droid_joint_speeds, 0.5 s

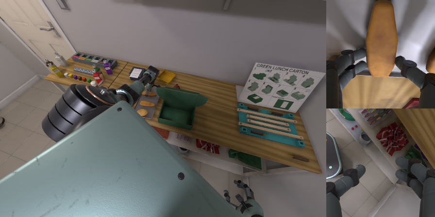R joints -40 22 133 35 -59 16, 317 -191 110, 45 40 -80, 89 -20 40, 47, tips 0 -33 145, 12 31 147, -12 32 146. L joints 27 33 45 14 -81 12, 456 601 24, -15 24 -96, -84 -54 0, 44, tips 0 31 145, 12 -29 146, -12 -30 147. Torso joints 818. Base. Head 46 57. Camera 101 50 766, 38 39 -84, 71 -70 0

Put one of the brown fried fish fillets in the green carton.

[-0.01, 0.01, 0.00, 0.00, 0.01, 0.00, 0.62, 0.000, 0.000, 0.000, 0.000, 0.000, 0.000, 0.000, 0.000, 0.000, -0.07, 0.05, 0.21, 0.06, -0.15, 0.03, 0.78, 0.000, -0.002, 0.000, 0.000, 0.003, 0.000, 0.000, 0.000, 0.000, 0.000, 0.000, 0.000, 0.000, 0.00, 0.00]
